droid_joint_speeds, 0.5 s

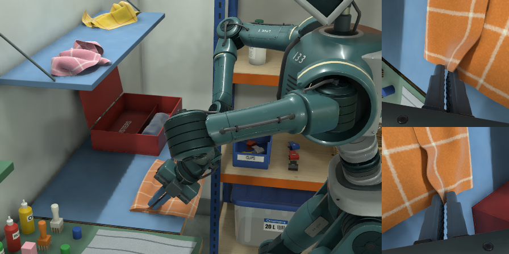R joints 88 30 -128 118 -156 67 25, 457 -121 27, 64 1 -77, 77 1 64, 6. L joints 88 32 -128 118 -157 67 24, 461 131 30, 65 0 -76, -76 1 -65, 5. Torso joints 383. Base. Camera 150 1269 799, 17 -89 -42, -98 -19 0

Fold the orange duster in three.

[0.01, 0.01, -0.02, 0.27, -0.09, 0.27, 0.13, 0.72, 0.01, 0.03, -0.05, 0.30, -0.14, 0.26, 0.15, 0.72, 0.000, 0.000, 0.000, 0.000]
